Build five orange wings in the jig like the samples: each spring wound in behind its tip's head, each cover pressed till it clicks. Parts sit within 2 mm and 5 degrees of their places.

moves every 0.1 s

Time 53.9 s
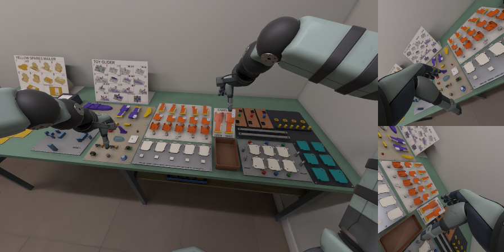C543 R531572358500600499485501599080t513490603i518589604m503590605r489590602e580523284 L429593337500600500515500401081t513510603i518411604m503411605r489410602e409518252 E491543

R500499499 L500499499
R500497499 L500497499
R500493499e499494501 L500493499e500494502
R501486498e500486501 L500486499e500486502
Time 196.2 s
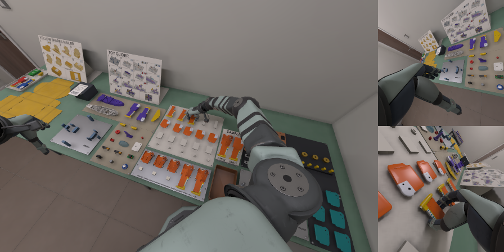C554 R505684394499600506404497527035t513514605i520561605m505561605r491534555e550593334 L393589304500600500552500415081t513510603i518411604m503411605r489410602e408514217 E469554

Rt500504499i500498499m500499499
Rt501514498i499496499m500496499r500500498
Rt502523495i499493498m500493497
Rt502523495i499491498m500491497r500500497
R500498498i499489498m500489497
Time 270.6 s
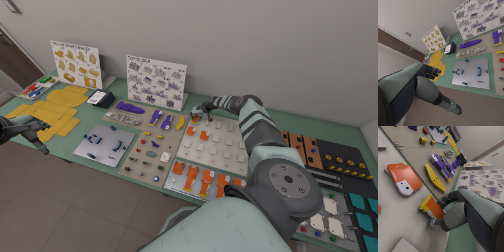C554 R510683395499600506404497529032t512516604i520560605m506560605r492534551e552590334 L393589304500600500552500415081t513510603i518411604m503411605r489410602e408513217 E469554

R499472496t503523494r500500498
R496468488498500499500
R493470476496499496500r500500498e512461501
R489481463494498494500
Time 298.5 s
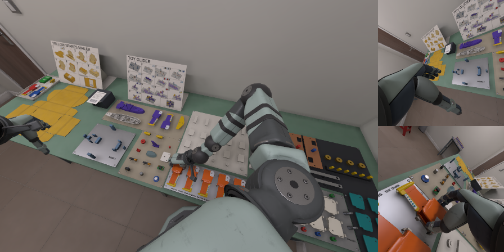C554 R485677312496600498404497529049t513507605i520568605m505569605r492534552e555580336 L393589304500600500552500415081t513510603i518411604m503411605r489410602e408514218 E469554

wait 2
R502503500501502499500
R502507500501503499500
R501507499501503499500
R500504499
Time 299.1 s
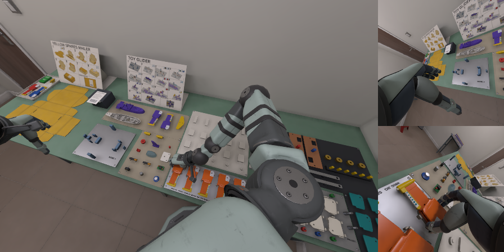C554 R485679312497600499405498532049t513507605i520568605m505569605r492534552e554582336 L393589304500600500552500415081t513510603i518411604m503411605r489410602e408514218 E469554

R500502499
R501501499
hold
R501500499
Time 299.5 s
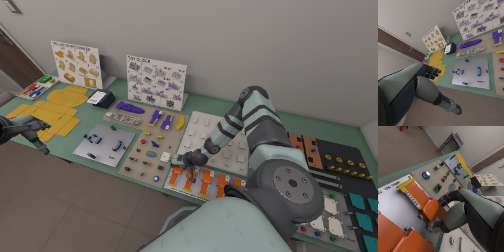C554 R486680312497600499405498533049t513507605i520568605m505569605r492534552e553583336 L393589304500600500552500415081t513510603i518411604m503411605r489410602e408514218 E469554

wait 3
Rt501502500i500499500
Rt501500500i500500501m500499500
Rt500499500i500501500m500501500
hold
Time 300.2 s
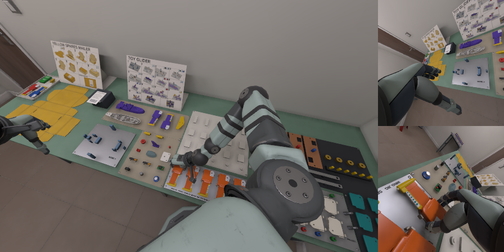C554 R486680312497600499405498533050t513506605i520569606m505569605r492534552e553583336 L393589304500600500552500415081t513510603i518411604m503411605r489410602e408514218 E469554

Rt499499500i500501499m500502500
Rt500498500i500502500m500502500
Rt500496500i500504500m500505500
Ri500506500r500500501
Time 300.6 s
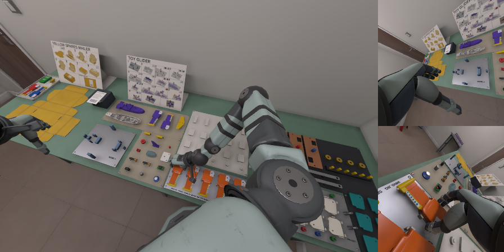C554 R486680312497600499405498533054t513504605i520571605m505572605r492534552e553583336 L393589304500600500552500415081t513510603i518411604m503411605r489410602e408514218 E469554

Rt500498500r500500502
hold
R500498499m500501500r500500502
R500496499
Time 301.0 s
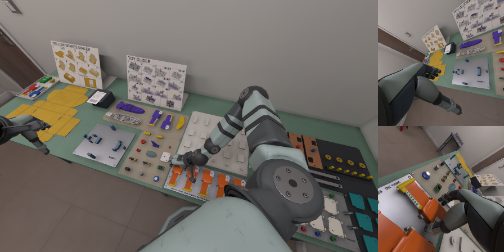C554 R486680312497600499405498533060t513502605i520576605m505575605r492534554e553583336 L393589304500600500552500415081t513510603i518411604m503411605r489410602e408514218 E469554

R500492499
R501489499
R501489499t500501500
R501492499
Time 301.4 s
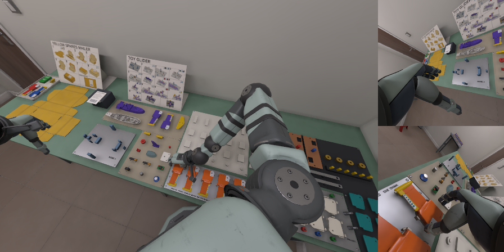C554 R486676312497600500405498533061t513502605i520576605m505576605r492534555e554580336 L393589304500600500552500415081t513510603i518411604m503411605r489410602e408514218 E469554

hold
hold
R500499499
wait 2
Rt504502501i500502500
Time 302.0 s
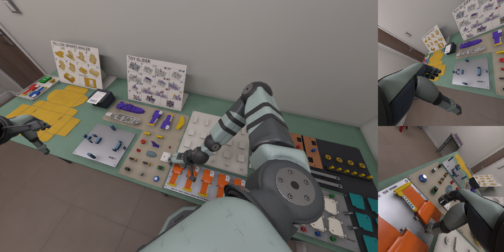C554 R486675312497600500405498533060t513503605i520576605m505576605r492534555e554579336 L393589304500600500552500415081t513510603i518411604m503411605r489410602e408514218 E469554

Rt526517499i500510498m500509501r500499506
Rt544538489i501529490m499526498r499506528
Rt543557473i502535483m499538491r496541545
Rt518565462i501529483m498539484r494578528
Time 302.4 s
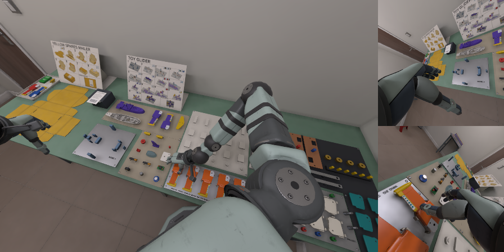C554 R486675312497600500405498533053t555534597i521601598m505599604r491539583e554579336 L393589304500600500552500415081t513510603i518411604m503411605r489410602e408514218 E469554

Rt492554465i501516488m499529483r495579503
Rt484533478i500508493m499514489
Rt488512492i499501500m500504497r499517489
Rt496496504i495482514m499481512r500497502
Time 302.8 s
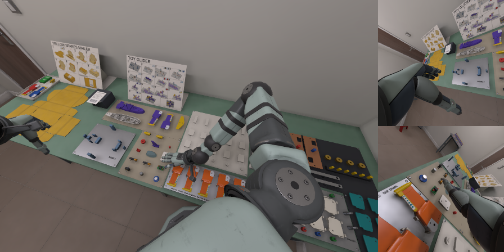C554 R486675312497600500405498533022t550586562i522617585m504626589r486616587e554579336 L393589304500600500552500415081t513510603i518411604m503411605r489410602e408514218 E469554

Rt496482511i492454523m499442515r502463514
Rt488471511i493433518m501417488r505427498
Rt477463504i497441506m502431465r506426468
Rt475466496m503465462r504453459
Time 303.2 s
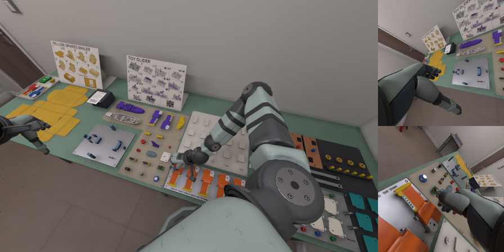C554 R486675312497600500405498533000t537561574i513556608m504545586r490548589e554579336 L393589304500600500552500415081t513510603i518411604m503411605r489410602e408514218 E469554

Rt482478495r501485470
Rt489488496m500498493r501498490
Rt494495498i500501501m500499495r500499495
R501502499500499500500t496499497r500501496
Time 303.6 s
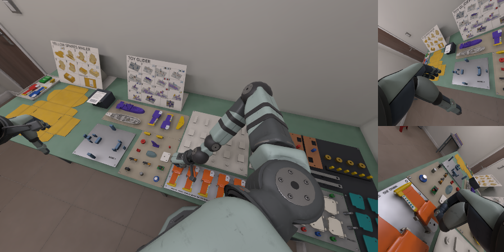C554 R486675312497600500405498533000t519537570i514540605m505536565r492533559e554579336 L393589304500600500552500415081t513510603i518411604m503411605r489410602e408514218 E469554

R503505499499498499500m500500498
R504507499499497498500
R503506499499497498500
R502507499
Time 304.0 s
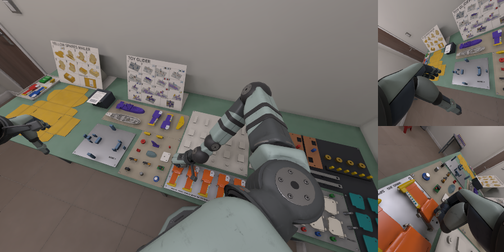C554 R487678312499600498404500529000t518537568i515540605m505536563r492534556e554579336 L393589304500600500552500415081t513510603i518411604m503411605r489410602e408514218 E469554

R501509499
R502511499i500499500
R503512499
R505513498
